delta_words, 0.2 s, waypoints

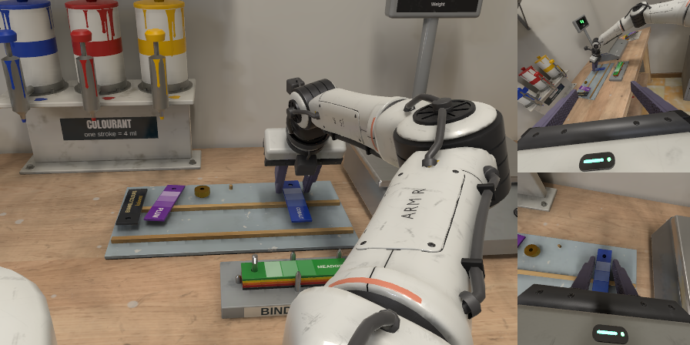R 69 426 811, -5 81 58, 100 0 9, 42. L -322 179 324, 68 38 63, 55 30 -78, 128. Camera 458, 0 44 90, 100 -1 0

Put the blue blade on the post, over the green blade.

R right 0 tipaway 0 close 14
